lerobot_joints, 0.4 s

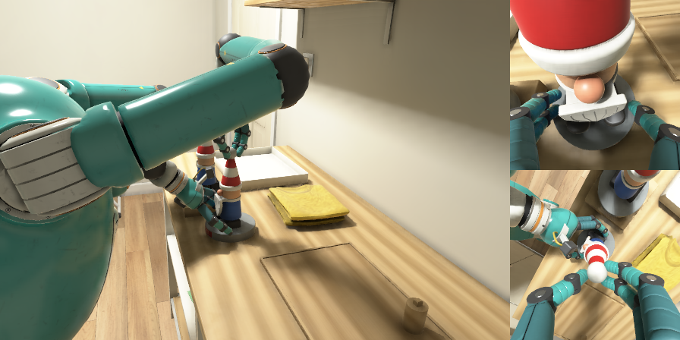R joints 123 35 -76 89 -72 92 -124, 444 38 218, 0 0 -100, 91 42 0, 17, tips 0 -17 145, 12 20 147, -12 15 146. L joints 96 46 -98 138 -159 88 13, 427 44 39, 71 -18 -68, -33 -94 -9, 92, tips 0 55 145, 12 -54 147, -12 -55 146. Torso joints 437. Base. Camera 43 -727 499, 49 80 -35, 86 -51 3
{"right_j1.pos": 123.3, "right_j2.pos": 35.4, "right_j3.pos": -76.0, "right_j4.pos": 89.3, "right_j5.pos": -72.2, "right_j6.pos": 92.3, "right_j7.pos": -123.6, "right_grip.pos": 14, "right_thumb_x.pos": 0.0, "right_thumb_y.pos": -16.5, "right_thumb_z.pos": 145.0, "right_index_x.pos": 11.5, "right_index_y.pos": 20.1, "right_index_z.pos": 146.7, "right_middle_x.pos": -11.5, "right_middle_y.pos": 15.1, "right_middle_z.pos": 146.1, "left_j1.pos": 96.4, "left_j2.pos": 46.0, "left_j3.pos": -97.6, "left_j4.pos": 138.2, "left_j5.pos": -159.3, "left_j6.pos": 88.0, "left_j7.pos": 12.5, "left_grip.pos": 73, "left_thumb_x.pos": 0.0, "left_thumb_y.pos": 55.3, "left_thumb_z.pos": 145.4, "left_index_x.pos": 11.5, "left_index_y.pos": -53.9, "left_index_z.pos": 146.8, "left_middle_x.pos": -11.5, "left_middle_y.pos": -54.6, "left_middle_z.pos": 146.4, "t1.pos": 437.1, "forward.pos": 0.0, "left.pos": 0.0, "turn_left.pos": 0.0}

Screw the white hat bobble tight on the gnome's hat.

{"right_j1.pos": 126.4, "right_j2.pos": 35.7, "right_j3.pos": -80.2, "right_j4.pos": 88.8, "right_j5.pos": -69.3, "right_j6.pos": 89.3, "right_j7.pos": -76.4, "right_grip.pos": 1, "right_thumb_x.pos": 0.0, "right_thumb_y.pos": 2.3, "right_thumb_z.pos": 136.1, "right_index_x.pos": 11.5, "right_index_y.pos": 2.8, "right_index_z.pos": 139.7, "right_middle_x.pos": -11.5, "right_middle_y.pos": 2.6, "right_middle_z.pos": 141.0, "left_j1.pos": 95.9, "left_j2.pos": 46.6, "left_j3.pos": -97.8, "left_j4.pos": 137.8, "left_j5.pos": -159.3, "left_j6.pos": 86.9, "left_j7.pos": 12.7, "left_grip.pos": 62, "left_thumb_x.pos": 0.0, "left_thumb_y.pos": 44.5, "left_thumb_z.pos": 146.5, "left_index_x.pos": 11.5, "left_index_y.pos": -54.2, "left_index_z.pos": 146.8, "left_middle_x.pos": -11.5, "left_middle_y.pos": -38.6, "left_middle_z.pos": 147.6, "t1.pos": 436.4, "forward.pos": 0.0, "left.pos": 0.0, "turn_left.pos": 0.0}
